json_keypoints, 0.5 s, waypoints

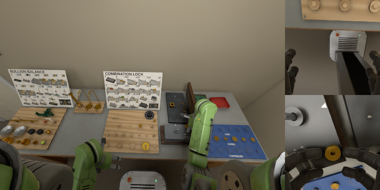R 410 -296 72, 1 0 -100, 94 -33 0, 32, tips 19 -24 130, 18 24 131, -18 23 131, -18 -24 130. L 188 187 121, 0 0 -100, 0 -100 0, 126, tips 18 74 147, 18 -74 147, -18 -74 147, -18 74 147. Base. Camera 106 1 813, 61 2 -79, 2 -100 0
{"right": {"points": [409.3, -296.7, 192.1, 385.6, -287.9, 72.0, 434.2, -305.1, 72.2], "thumb": [18.6, -23.9, 130.3], "index": [18.4, 23.7, 130.6], "middle": [-18.4, 23.5, 130.6], "ring": [-18.4, -24.1, 130.4]}, "left": {"points": [188.6, 186.8, 240.5, 188.4, 113.9, 120.5, 188.4, 260.0, 120.6], "thumb": [18.4, 74.0, 146.6], "index": [18.4, -74.1, 146.5], "middle": [-18.4, -74.1, 146.5], "ring": [-18.4, 74.1, 146.5]}, "base": [0.0, 0.0, 0.000]}

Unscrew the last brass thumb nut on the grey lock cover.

{"right": {"points": [400.3, -288.5, 190.2, 390.9, -270.7, 70.2, 409.2, -306.1, 70.1], "thumb": [18.6, -18.9, 130.3], "index": [18.4, 16.6, 130.6], "middle": [-18.4, 16.4, 130.7], "ring": [-18.4, -17.0, 130.4]}, "left": {"points": [188.5, 186.8, 240.6, 188.2, 113.8, 120.5, 188.2, 259.9, 120.6]}, "base": [0.3, 0.2, 0.000]}
